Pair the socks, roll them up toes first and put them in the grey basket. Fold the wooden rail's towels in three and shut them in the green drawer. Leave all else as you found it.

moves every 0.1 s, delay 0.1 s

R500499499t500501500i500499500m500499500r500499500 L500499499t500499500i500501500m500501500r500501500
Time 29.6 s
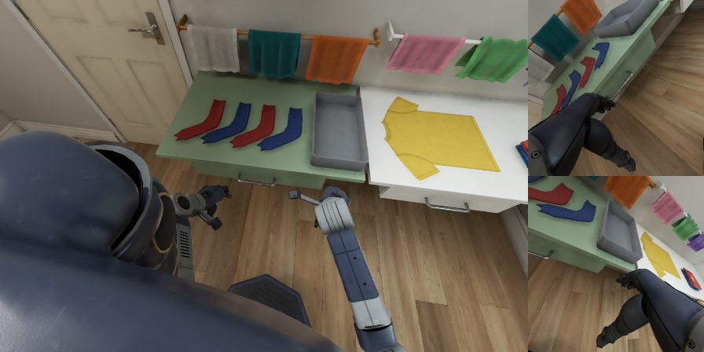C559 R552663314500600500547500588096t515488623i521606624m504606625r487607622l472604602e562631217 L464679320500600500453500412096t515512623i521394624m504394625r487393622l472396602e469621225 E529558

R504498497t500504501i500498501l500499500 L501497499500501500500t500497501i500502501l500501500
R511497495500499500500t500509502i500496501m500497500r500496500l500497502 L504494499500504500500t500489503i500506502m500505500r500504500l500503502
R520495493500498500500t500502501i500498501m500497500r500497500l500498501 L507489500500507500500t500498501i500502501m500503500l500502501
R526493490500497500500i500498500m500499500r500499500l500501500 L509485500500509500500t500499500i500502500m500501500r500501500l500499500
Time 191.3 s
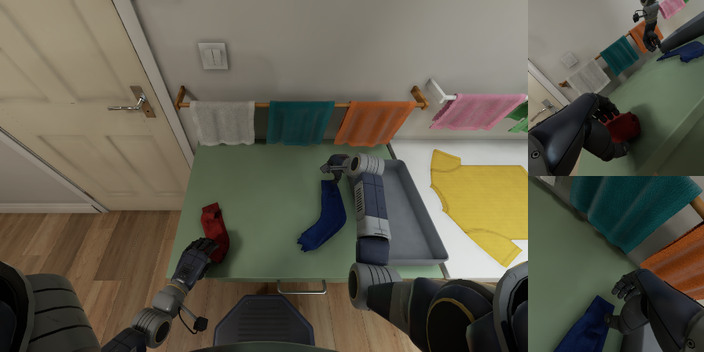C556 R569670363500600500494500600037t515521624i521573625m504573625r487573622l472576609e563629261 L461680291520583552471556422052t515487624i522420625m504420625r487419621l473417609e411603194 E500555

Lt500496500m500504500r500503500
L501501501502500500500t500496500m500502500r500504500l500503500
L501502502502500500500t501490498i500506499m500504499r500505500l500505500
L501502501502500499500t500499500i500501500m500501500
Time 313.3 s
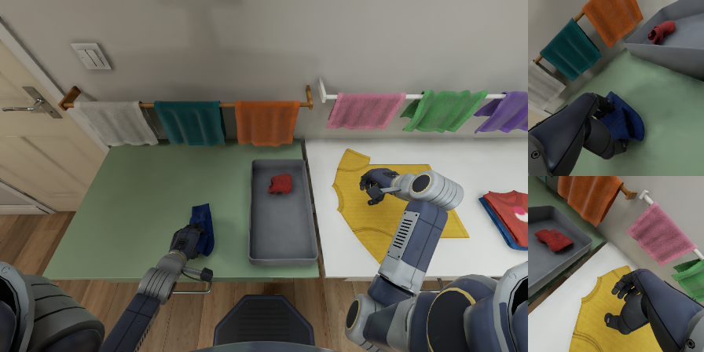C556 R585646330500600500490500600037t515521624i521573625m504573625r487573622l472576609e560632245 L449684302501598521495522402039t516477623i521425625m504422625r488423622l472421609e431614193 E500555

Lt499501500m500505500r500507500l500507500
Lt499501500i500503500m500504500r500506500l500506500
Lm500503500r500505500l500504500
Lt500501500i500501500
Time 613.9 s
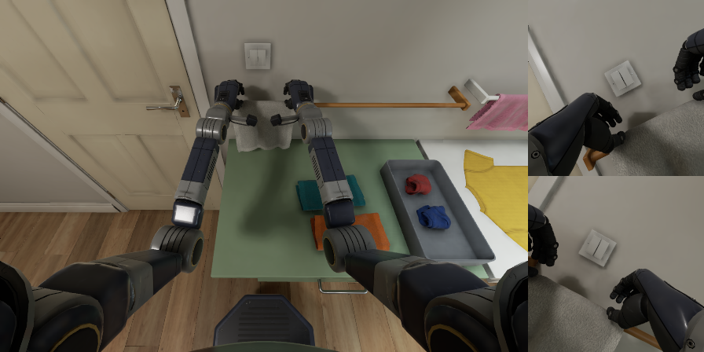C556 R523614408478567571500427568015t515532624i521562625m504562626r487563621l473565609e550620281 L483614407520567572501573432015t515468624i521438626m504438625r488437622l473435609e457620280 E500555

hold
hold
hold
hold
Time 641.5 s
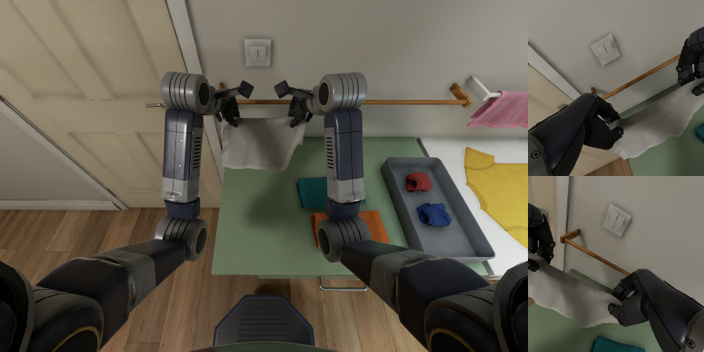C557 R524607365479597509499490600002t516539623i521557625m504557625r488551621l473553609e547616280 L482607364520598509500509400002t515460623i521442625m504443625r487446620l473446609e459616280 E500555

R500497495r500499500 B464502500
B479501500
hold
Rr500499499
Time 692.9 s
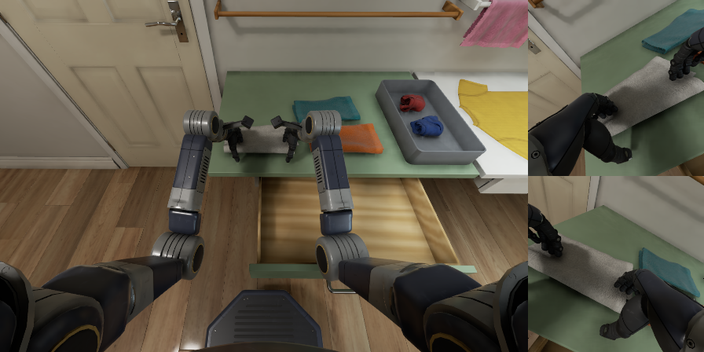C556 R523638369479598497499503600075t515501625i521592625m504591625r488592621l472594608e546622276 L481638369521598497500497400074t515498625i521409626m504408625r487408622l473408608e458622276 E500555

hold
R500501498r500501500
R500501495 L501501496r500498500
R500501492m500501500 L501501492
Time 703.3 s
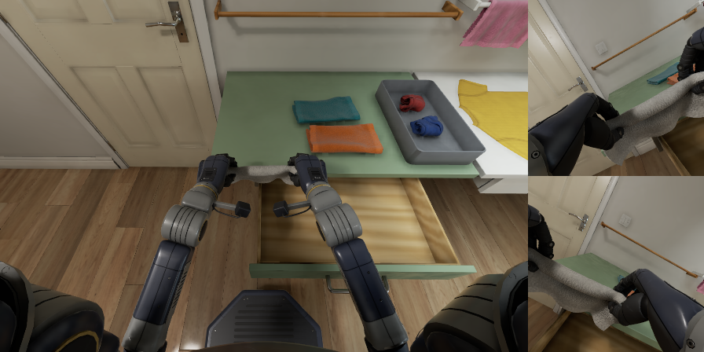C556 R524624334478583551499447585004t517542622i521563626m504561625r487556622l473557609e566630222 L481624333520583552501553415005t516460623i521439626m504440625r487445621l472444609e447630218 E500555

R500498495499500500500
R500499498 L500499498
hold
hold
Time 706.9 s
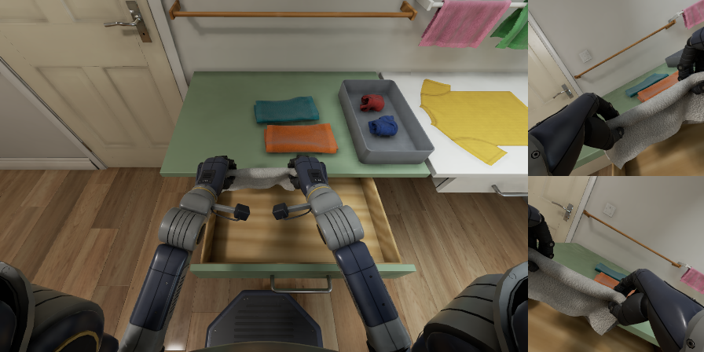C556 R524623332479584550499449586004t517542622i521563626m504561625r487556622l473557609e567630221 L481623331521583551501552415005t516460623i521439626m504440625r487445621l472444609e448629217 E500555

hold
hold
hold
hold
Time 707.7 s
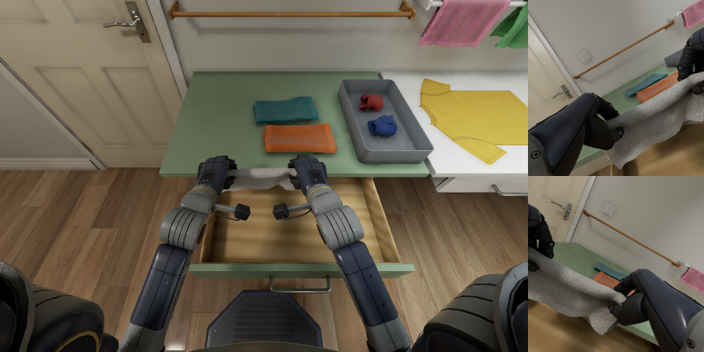C556 R524624332478584550499449586004t517542622i521563626m504561625r487556622l473557609e567630221 L481624332520584551501552415005t516460623i521439626m504440625r487445621l472444609e447629217 E500555

R500508503 L500508502
R500510503501500500500 L500510502
R500510503 L500510503501500500500
R500510502501500500500 L500510503
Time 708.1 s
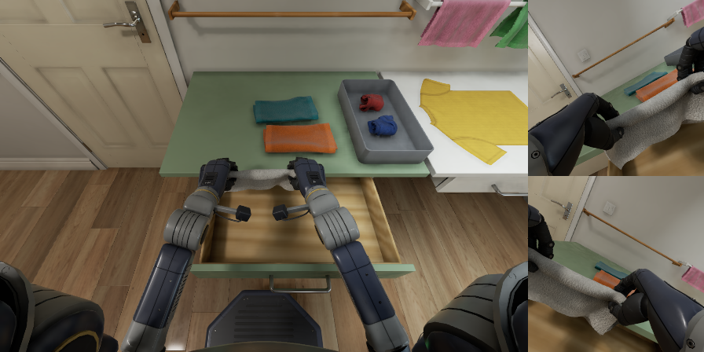C556 R524628334478583551499448585004t517542622i521563626m504561625r487556622l473557609e567629220 L481628333520583552501553415005t516460623i521439626m504440625r487445621l472444609e447629216 E500555

R500510502502500500500 L500511502501500500500
R500511502 L500511502
R500511502 L501510502501500500500
R500511502501500500500 L500510501
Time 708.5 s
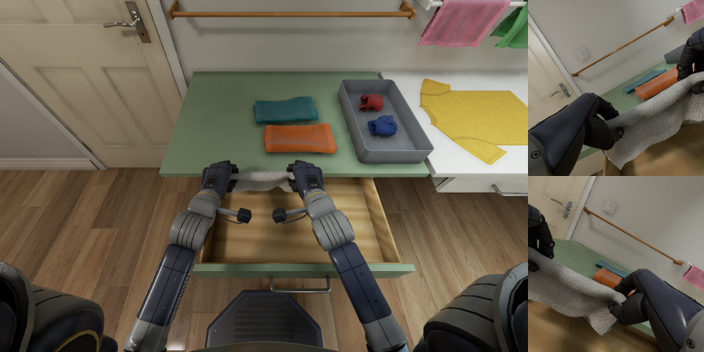C556 R524634336478582552499446584004t517542622i521563626m504561625r487556622l473557609e567629219 L481634335520582553501554416005t516460623i521439626m504440625r487445621l472444609e447629215 E500555

R500511501 L500511500
R500511501 L500511501
R500510501 L500511501
R500511501499500500500 L500511501
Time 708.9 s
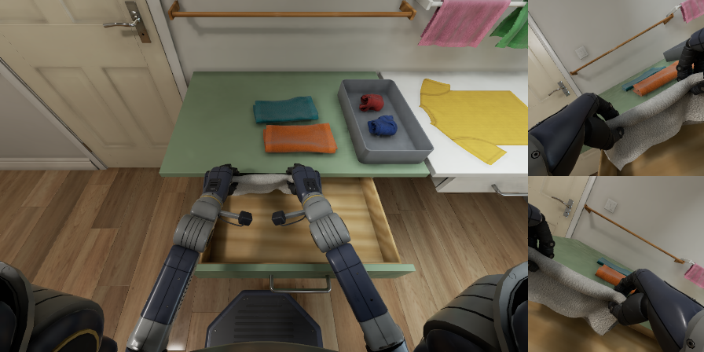C556 R524639337478582553499446584004t517542622i521563626m504561625r487556622l473557609e567629218 L481639336520582553501554416005t516460623i521439626m504440625r487445621l472444609e447628214 E500555

R500512500 L500511501499499500500
R500511500 L500511500
R500510499 L500510500
R500510498499500499500 L500510498499500500500
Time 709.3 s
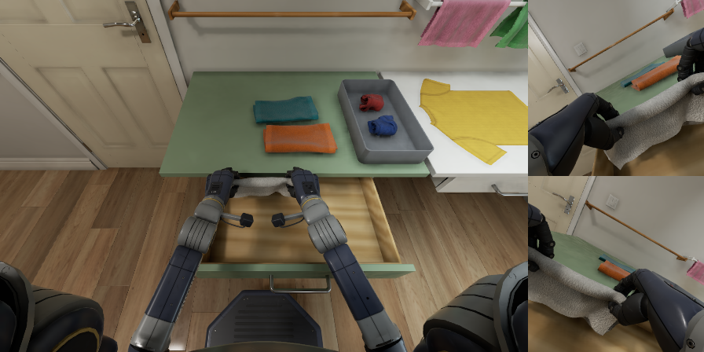C556 R524643337478583552499447585004t517542622i521563626m504561625r487556622l473557609e567629218 L481643336520583552502553415005t516460623i521439626m504440625r487445621l472444609e447628214 E500555

R500509497498500500500 L500509497498500500500
R500509495498500500500 L500509495498500500500
R501509492498500500500 L500509492498500500500
R501508491498500500500 L500508490498500500500
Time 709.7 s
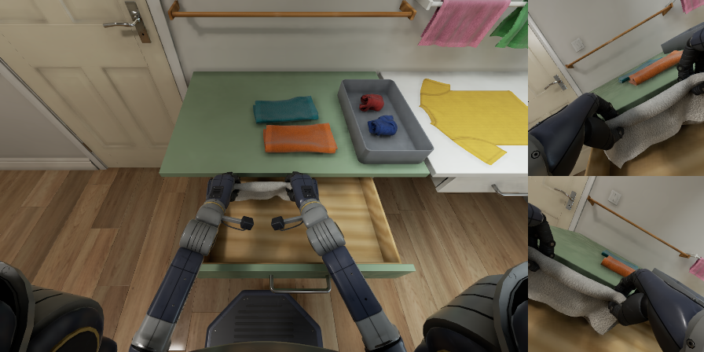C556 R524649335478584549499449586004t517542622i521563626m504560625r487556622l473557609e568628216 L481648334520584550502551414005t516460623i521439626m504440625r487445621l472444609e447628212 E500555

R500507491497500500500 L500508490497500500500
R500508491497500500500 L500508491497500500500
R500508491497500500500 L500508491497500500500
R500507491497500500500 L500507491497500500500
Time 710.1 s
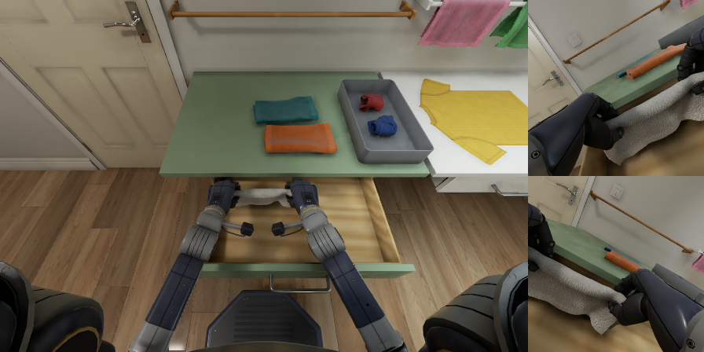C556 R524652332479586546499453588004t517542622i521563626m504560625r487556622l473557609e569627215 L481652331520586547502547412006t516460623i521439626m504440625r487445621l472444609e447627210 E500555

R500507491496500500500 L500507491496500500500
R500507491496500500500 L500507491496501500500
R500506491497500500500 L500506491496500500500i499515495
R500505490497500500500 L500506490497500500500
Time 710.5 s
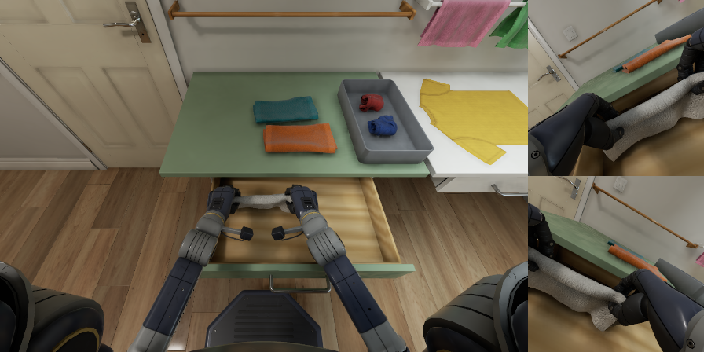C556 R524656327479589541499458591004t517542622i521562626m504560625r487556622l473557609e570626212 L481656327520589541501541409006t516461623i521440626m504440625r487445620l472444609e446626208 E500555

R500505490496500500500 L500505490497500500500
R500505489496500500500 L500504489496500500500m500507497l500501500
R500505489497500500500 L500504489496500500500t501479491
R500504489497500500500 L500505489497500500500
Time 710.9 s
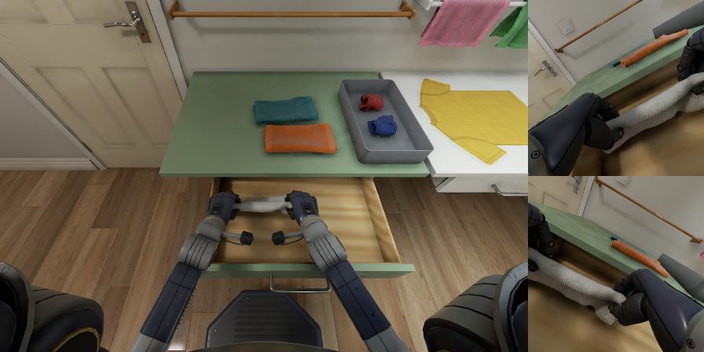C556 R524658323479591536499463593004t517542622i521562626m504560625r487556622l473557609e571625210 L481658322520591536502537407005t516461623i521440626m504441625r487446620l472445609e445625205 E500555

R500504489496500500500 L500504489497500500500i499515494
R500505489496500500500 L500505490496500500500
R500506490497500500500 L500506490496500500500
R500507491496500500500 L500507491496500500500i499515495
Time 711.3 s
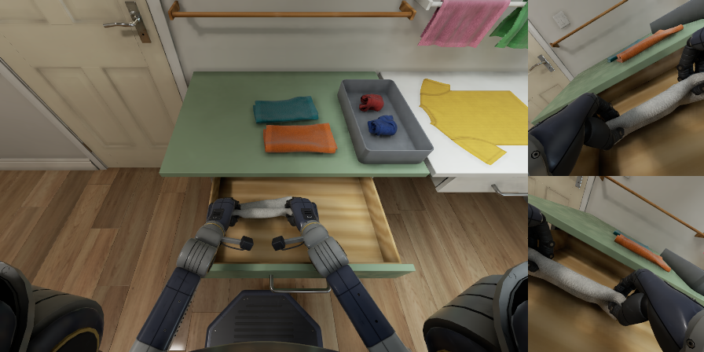C556 R524661318479593531499468595004t517542622i521562626m504560625r487556622l473557609e572624208 L482661317520593531502532405005t516461623i521440626m504441625r487446620l472445609e445623203 E500555

R500507491496500500500 L500507491496500500500
R500508492496500500500 L500508492496500500500
R500508493496500500500 L500509492496500500500
R500509493496500500500 L500509493496500500500t502478491
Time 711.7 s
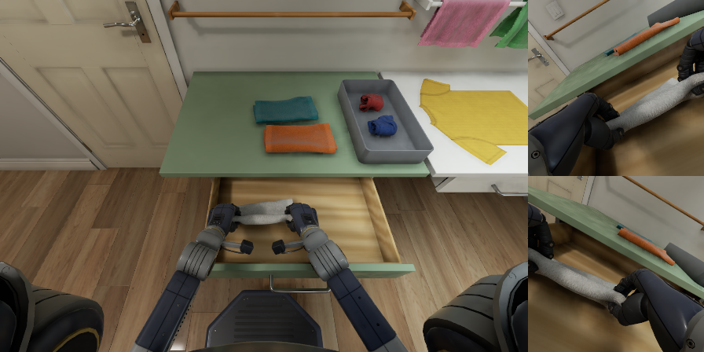C556 R524664314479594525499474597005t517542622i521562626m504560625r487556622l473557609e573623207 L482664314520595526502526403006t516461624i521441626m504441625r487446620l472445609e445623202 E500555

R500509494496500500500 L500509494496500500500
R500509495497500500500 L500509495497500500500
R500508496497500500500 L500508496497500500500
R500507497 L500507497l500501500
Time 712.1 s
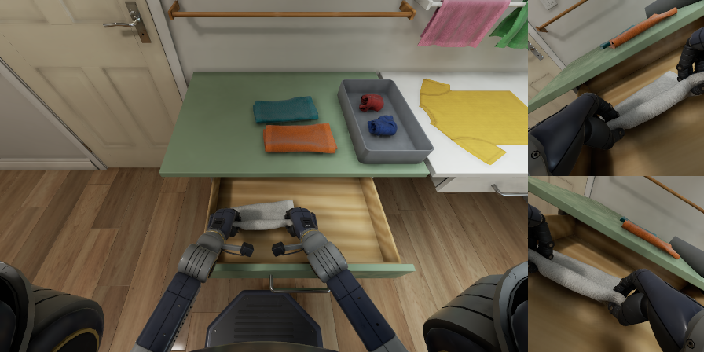C556 R524668312479596520499479598005t517541622i521562626m504560625r487556622l473557609e573623207 L482668311521596521502521402006t516462624i521441626m504441625r487445620l472445609e444623202 E500555

R500505498498500500500 L500505498498500500500
R500503498 L499503499
Rt501518492
L500501499
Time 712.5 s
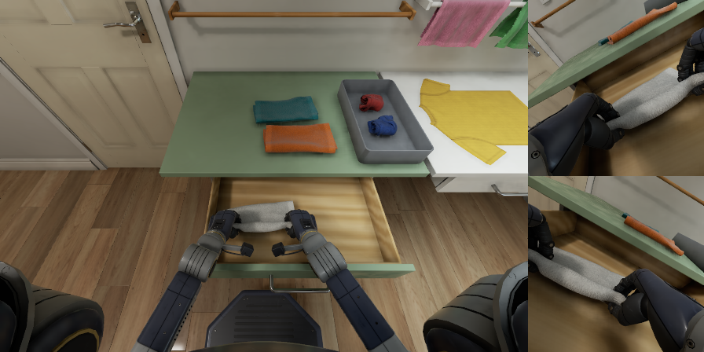C556 R524670312479596518498481598005t517541622i521562626m504560625r487556622l473557609e573624208 L482670311521596519502519402006t516462624i521441626m504441625r487446620l472446609e444623202 E500555

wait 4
Rt501520491i499483494 Lt502479491
R501500500499500500500t501519492i499484495 Lt502480492i499513495m501506498
R501500499t500515494i500486495m501495498 L500501499499500500500t501485495i499510497m500505499r500499501l500498500
R501500499498500499500t500513495i500487496m501496499 L500500498498500500500t500497499i500503499m500501500r500495501l500494500
R501501498t500508497i500490497m500497499r501500500l500502500 L500500498497500500500t499504500i500498499m500498500r500493501l500493500
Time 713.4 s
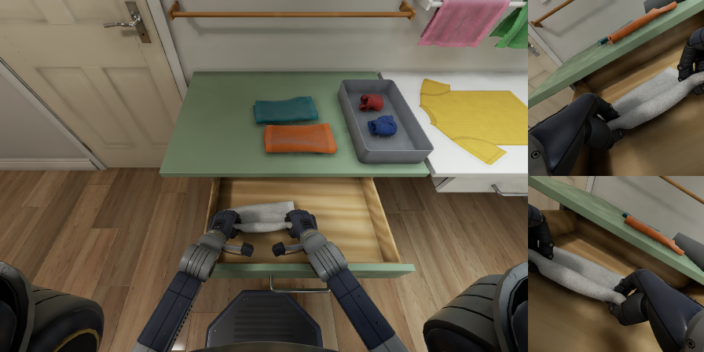C556 R524670311479596517498483598005t517541623i521562626m504560625r487556622l473557609e573624208 L482670311520596518502518402007t516463624i521441626m504441625r487444621l472443609e444623202 E500555

R500500498498501500500t498498500i500497498m500501500r500505500l500506500 L499501498t499505500i500498499m500498500l500493500
R500500498498501500500t498490501i500502499m500504500r500508500l500507500 L499500498498500500500t499507500i500495500m500495500r500492501l500493500
R500500498498500500500t498491501i500501499m500503500l500507500 L500500497498500500500t499506500i500496500m500495500r500493501
R500500498498500500500t499488501i500505500m500506501r500510500l500508500 L500500497498500500500t500508500i500494500m500492500r500490500l500494500
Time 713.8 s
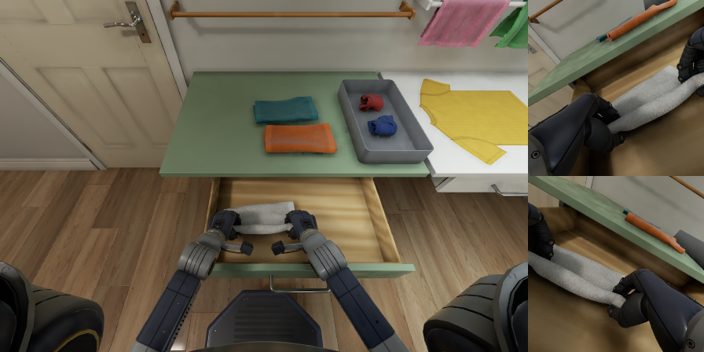C556 R524670311480597515499485599014t516534624i521563625m504562625r487561622l473563609e573624208 L481670310520597515502515401018t515470625i521436626m504437625r487437621l472435609e444623203 E500555

R500500498498500500500m500506501r500508500 Lt500504500i500497500r500492500
R500500497t500494500i500506500m499509500r501511499l500506500e504500502 L501500498499500499500t501504500i500496500m500492500r501490500l500494500
R500500497499500500500t500498500i500503500 L501500497499500499500i500497500m500493500r501492500
R500500496t500496500i500505500m499509500l500505500 L500500496498501500500t500504500i500495500m500492500r500492500l500495500
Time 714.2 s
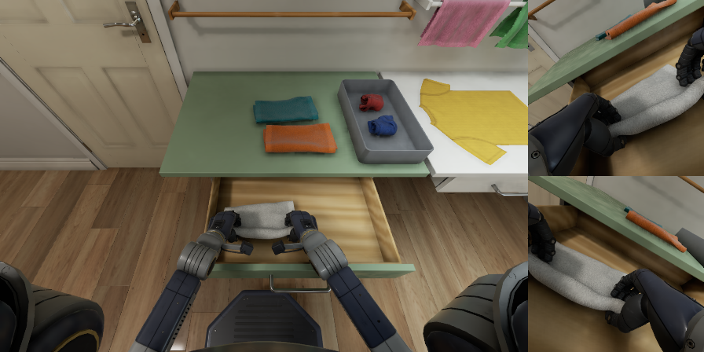C556 R524670309480597512499487599030t515524624i521569625m504570625r488572621l473571609e574624209 L482670309521597513502513401031t515476625i521431625m504429625r488427621l473429609e444623203 E500555

R500500496499500500500i500504500m500507500r500501501l500504500 L500500496i500496500m500494500l500496500
R500500497498500500500t500495500i500506500m500509500r499502501l500506500 L500500496499500500500t500505500i500495500m500493500r500494499l500495500
R500500497t500496500 L500500496t500504500i500496500l500496500
R500499497499500500500t500495500i500505500m500507500r500503500l500505500 L500500497499500500500t500505500i500496500m500495500r500496500l500495500
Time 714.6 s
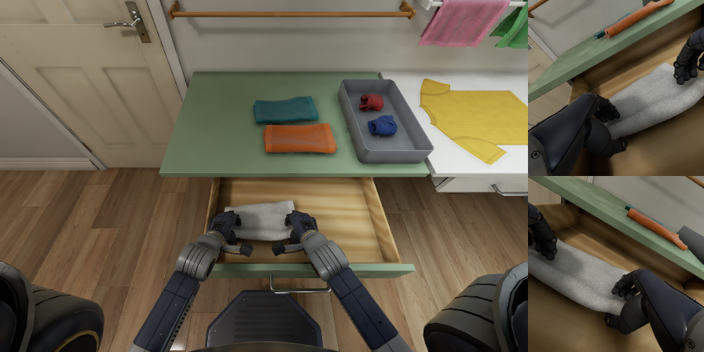C556 R525670308480597510499489599042t515520624i521575625m504579625r488576622l473577609e575624208 L482670307521597511501511401042t515481625i521426625m504420625r488419621l473423609e444623202 E500555

R500498497499500500500t500496500r500503500 L500498497498500500500t500504500i500497500r499500501l500496500
R500491497498500500500m501503501r500503500 L500490498r499503501
R500483497t500498500i500502500l500502500 L500482498499500500500t500502500i500498500
R499479498m500497501 L500479498499500500500m500503500l500499500
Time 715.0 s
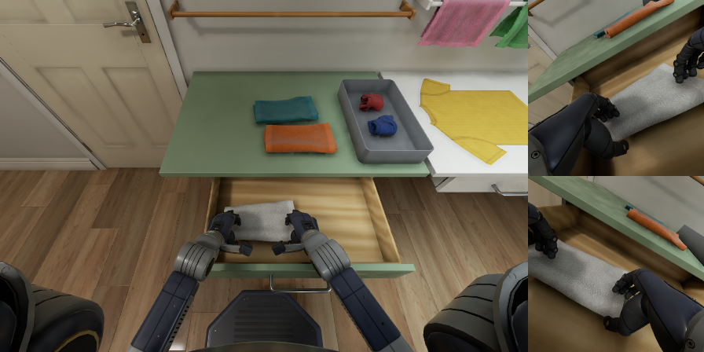C556 R525666306480598508499492600051t515515624i521579625m504585625r487580622l473581609e575623208 L482666306521597509501509400051t515485625i521422625m504417625r487419622l473419609e444622201 E500555

R499479499499500500500t500498500m500496500r500501500l500502500 L501479499499500500500t500502500i500498500r501500500l500498500
R500480501 L501480501r500499500
R500481502t500498500i500502500m500499500r500501500l500501500 L500481502i500498500m500500501
R500481503r500501500 L499482502m500499500r500499500
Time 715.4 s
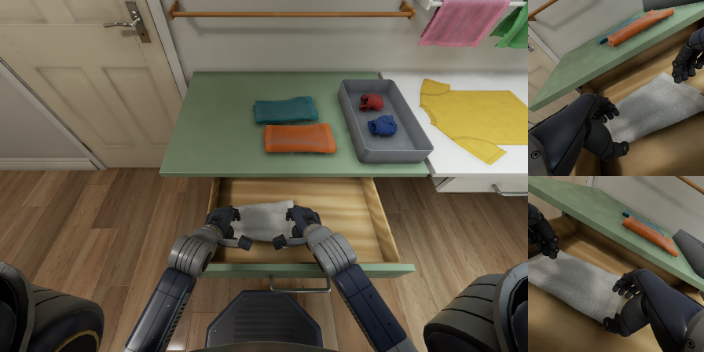C556 R525658307480598507499492600051t515514624i521580625m504581625r487581622l473583609e574624209 L482658306521597508501508400052t515487625i521420625m504420625r488419622l473417609e444623203 E500555

R500481504t500498500m500501500r500502500l500501500 L499481503t500502500i500498500r500498500l500499500
R500481504 L500481505i500499500r500499500
R500482505i499501500m500502500l500502500 L500482505499500500500i500499500m500499500r500498500l500498500
R500483506m500501500r500501500 L500483506i500499500r500499500
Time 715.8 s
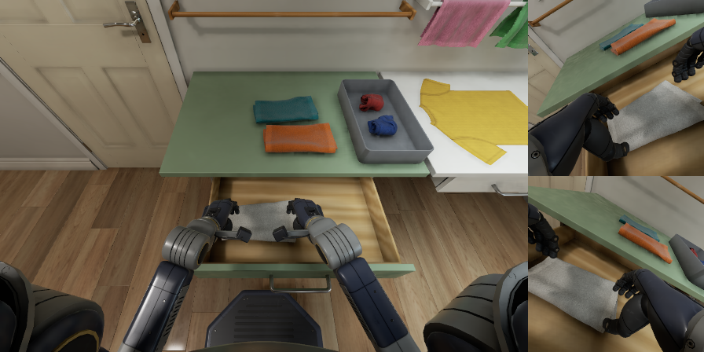C556 R525649309480598507499492600055t514512624i521581625m504582626r487582622l473584609e571627214 L482649308521598507501507400055t514488625i521418625m504418625r487418622l473416609e445626208 E500555

R500484506499500500500t501499500i500501500m500501500 L500484506t500501500m500499500r500499500
R500487505i500501500 L500487505m500499500
R500491503 L500491504
R500495501t500499500 L500495502
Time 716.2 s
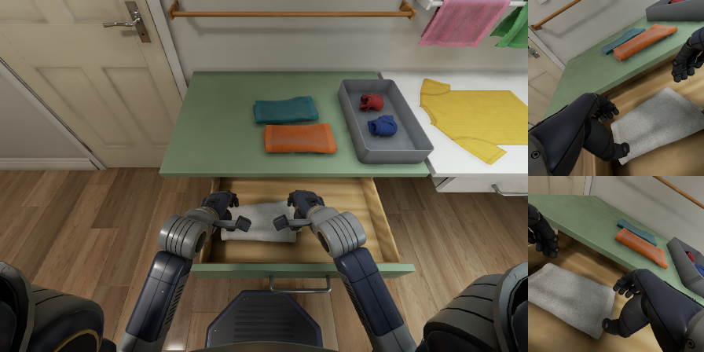C556 R525643311480598506499493600056t515511624i521582625m504583626r487583622l473585609e568629219 L482643310521598507501507400056t514489625i521418625m504417625r487417622l473415609e447628214 E500555

hold
hold
hold
B500496500
B500485500
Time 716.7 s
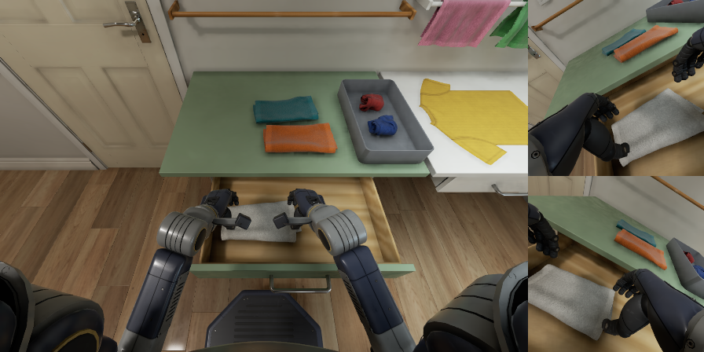C556 R525643311480598506499493600057t515511624i521583625m504583626r487583622l473585609e568629219 L482643311521598507501507400056t514489625i521418625m504417625r487417622l473415609e447628214 E500555

B500470501
B500457501
B500448501
B500445501
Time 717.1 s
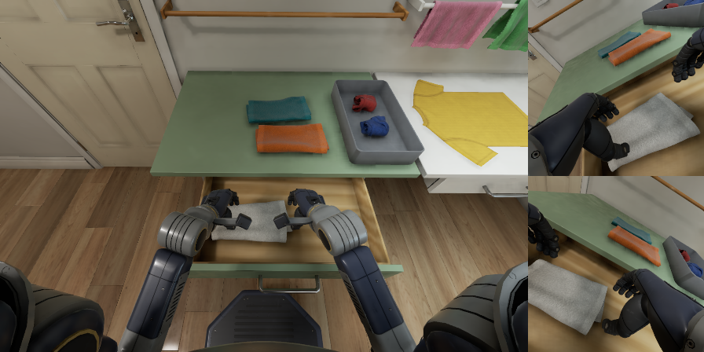C556 R525643311480598506499493600057t515511624i521583625m504583626r487583622l473585609e572629219 L482643311521597507501507400056t514489625i521418625m504417625r487417622l473415609e451629215 E500555

B501448501
B501456501
L497500499 B500468501
B500483501
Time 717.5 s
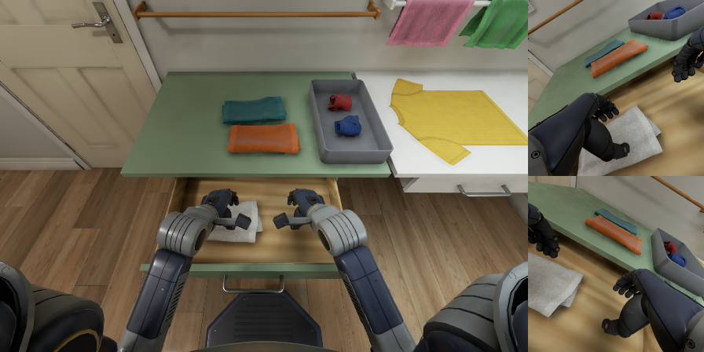C556 R524643311479598506499493600057t515511624i521583625m504583626r487583622l473585609e568629219 L481643311520598507501507400056t514489625i521418625m504417625r487417622l473415609e446628214 E500555

hold
hold
hold
hold
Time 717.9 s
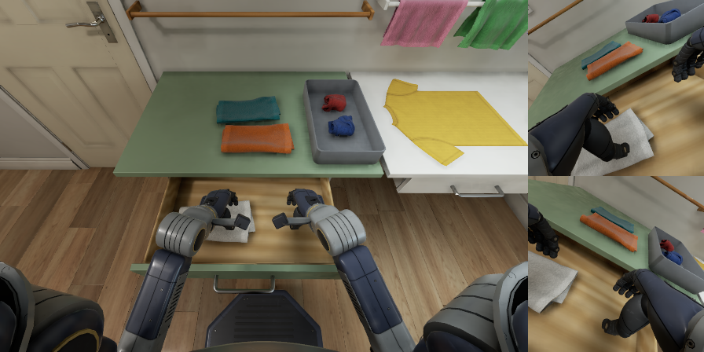C556 R524643311480598506499493600057t515511624i521583625m504583626r487583622l473585609e568629219 L481643310521598507502507400056t514489625i521418625m504417625r487417622l473415609e447628214 E500555

hold
hold
hold
hold
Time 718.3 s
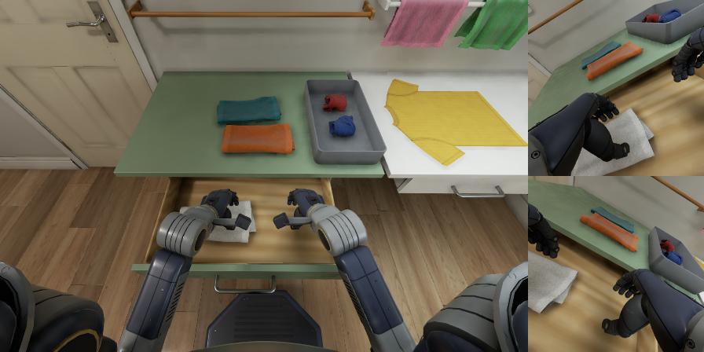C556 R524643311480598506499493600057t515511624i521583625m504583626r487583622l473585609e567629219 L481643310521598507501507400056t514489625i521418625m504417625r487417622l473415609e446628214 E500555

R498496501i500501500m500501500r500501500l500501500 L498496501t501501500i500499500m500499500r500499500l500499500
R497491503t500498500i500502500m500502500r500502500l500502500 L497491504t501502500i500498500m500498500r500498500l500498500
R495487506 L495487507
R493485508t500498500i500502500m500502500r500502500l500502500 L493484509t500502500i500498500m500498500r500498500
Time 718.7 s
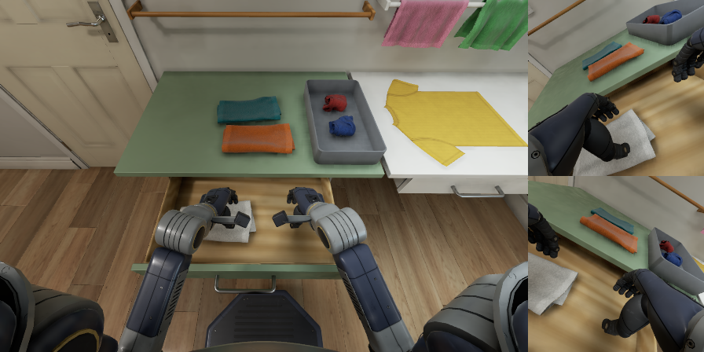C556 R524641312480598506499493600058t515510624i521583625m504584626r487584622l473587609e567630221 L481641311521598507501507400058t515490625i521417625m504416625r487416622l473413609e447629216 E500555

R493484511r500502500 L493484511t500502500i500498500l500499500
R494485512t500498500i500502500m500502500r500502500 L494486513499501500500t500502500i500498500m500498500r500498500l500498500
R495488514499500501500 L495489514l500499500
R496492515t500498500i500502500m500502500r500502500l500501500 L496491516t500502500i500499500m500498500r500498500l500499500
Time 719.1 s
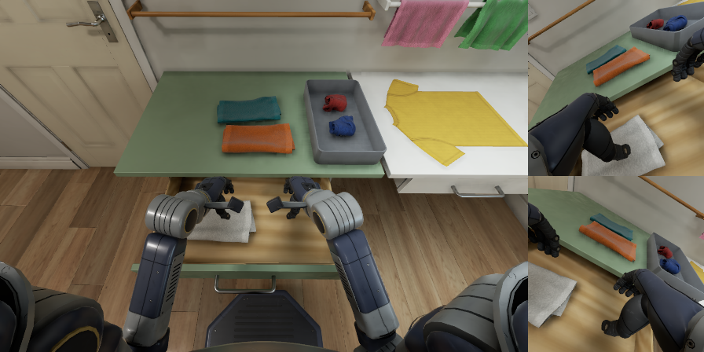C556 R521635317480598506499493600062t515508624i521585625m504586625r487586622l473589609e561632231 L478635316521598506501506400062t515492625i521414625m504414625r487414622l473411609e450631226 E500555

R496493517499500500500i500501500m500501500r500501500 L496493517499500500500i500499500
R496493518t500498500i500501500m500501500r500501500l500501500 L497493518t500502500i500498500l500499500
R497494519499500500500t500499500i500501500r500501500 L497494520499500500500r500499500
R497494520t500498500m500501500l500501500 L497494521m500499500r500499500l500499500
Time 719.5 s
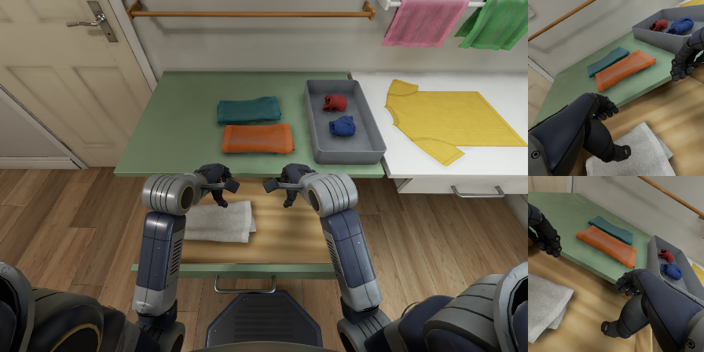C556 R519631324479598504499495600065t515507624i521587625m504587625r487588622l473590609e555632241 L476631324521598505500505400066t515494625i521413626m504413625r487412622l473410609e452632237 E500555

R497494522499500500500t500499500i500501500m500501500r500501500 L497494521499500500500t500501500r500499500
R497495522t500498500i500502500m500502500r500502500l500501500 L498495522t500502500i500499500m500498500r500498500l500499500
R498496523t500499500 L498496523499500500500
R498496523499500500500t500499500l499502499 L498496522i500498500l500498499
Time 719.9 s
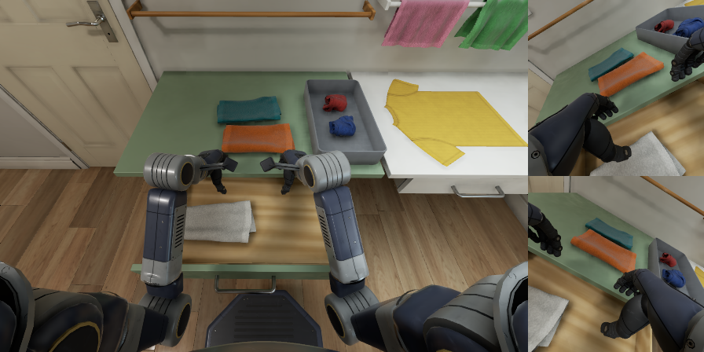C556 R517629335479598502499497600069t515505624i521589625m504589625r487589622l473590609e549630254 L475629335521598503500503400069t515495625i521412626m504411625r487411622l473409609e453631252 E500555

R498497523t500499500m500501500 L498496522499500500500
R498497523499500500500t500498500i500501500m500501500r500501500l500502499 L499497523t500501500m500499500r500499500
R499497522m500501500 L499498523499499500500i500499500
R500498522i500501500m500501500r500501500l500501500 L499498522t500501500m500498500r500499500
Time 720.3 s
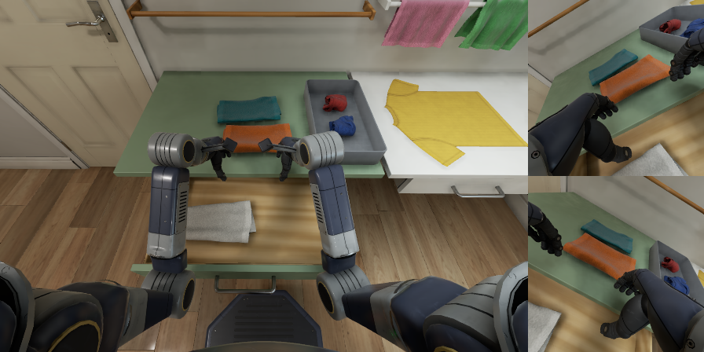C556 R516628346479598500499500600071t515503625i521590625m504590625r487590622l473592608e546627263 L474628346521598501500501400071t515496625i521410626m504410625r487410622l473408608e454628262 E500555

R500499522499500500500i500501500m500501500 L500499522t500501500l500499500
R500500523m500501500r500501500 L500500523499500500500t500501500i500499500r500499500
R500502525 L500502525
R500504526500501500500t500499500i500501500m500501500 L501504526t500501500
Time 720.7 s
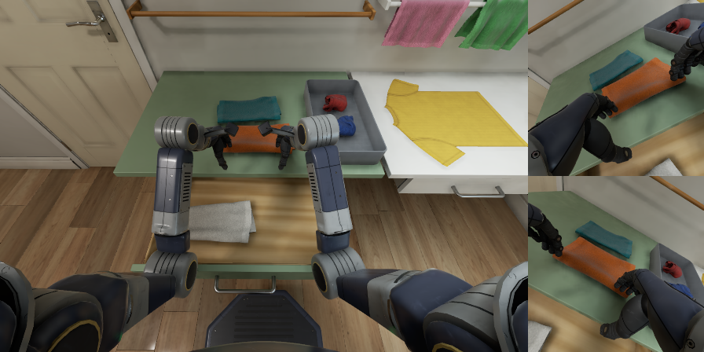C556 R516628355480598499499501600073t515503625i521591625m504591625r487591622l472593608e544624269 L474628355521598499501499400073t515497625i521409626m504409625r487409622l473406608e454626269 E500555

R501505525499501500500 L501505524499500500500
R501506522499500500500r500501500l500501500 L500506522r500499500
R500507516 L500507517
R500509510500500500500 L500509510500500500500
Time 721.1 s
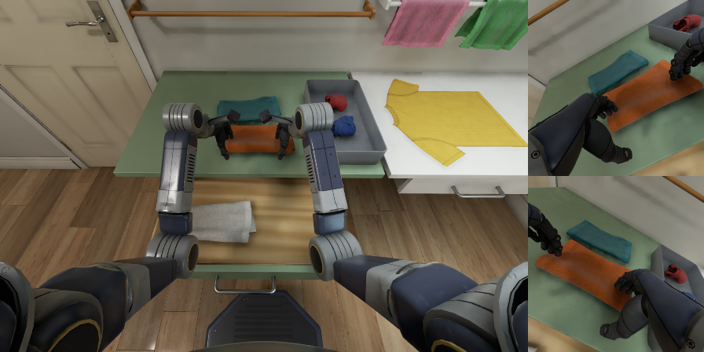C556 R516631367480598497499503600074t515502625i521591625m504592625r487592622l473593608e542620277 L474631367521598497501497400074t515498625i521409626m504409625r487408622l473407608e455621277 E500555

R500512505 L500512504
R500515501500500500500 L500515500500500500500
R501514499499500500500 L500514499
R501511499 L500511499
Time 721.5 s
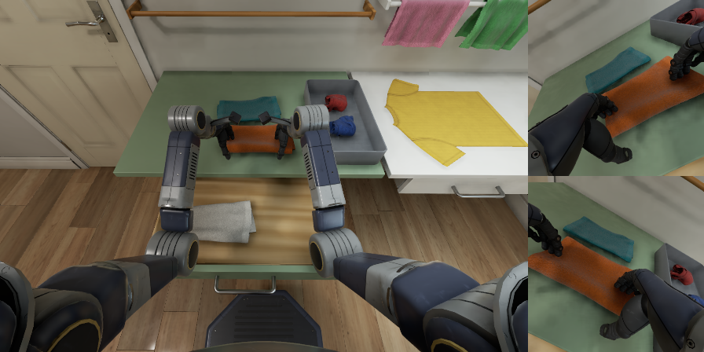C556 R516636369480598496499504600074t515502625i521592625m504592625r487592622l473593608e543620277 L474636369521598497500497400074t515498625i521409626m504409625r487408622l473407608e455622276 E500555

R500507498 L500507499
L501503499499500500500m500499501
R500503499
Li500499500
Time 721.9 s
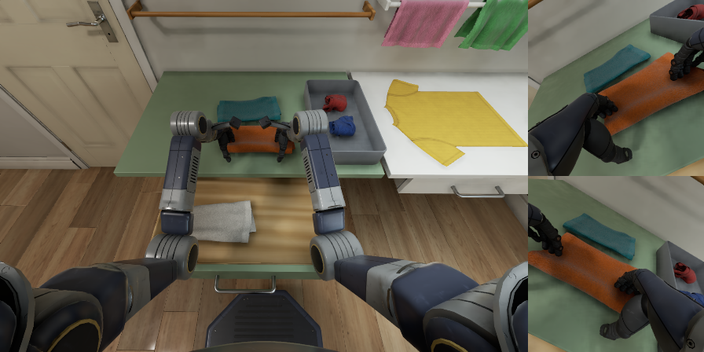C556 R516638370480598497499503600075t515502625i521592625m504592625r487593621l473593608e543621276 L474639370521598497501497400074t515498625i521409626m504409625r487408622l473407608e455622276 E500555

L500503498m500498501
R501503496 L501503496
R501503493 L501502493r501500500
R501503490m499500500r500499500 L502502490m500498500
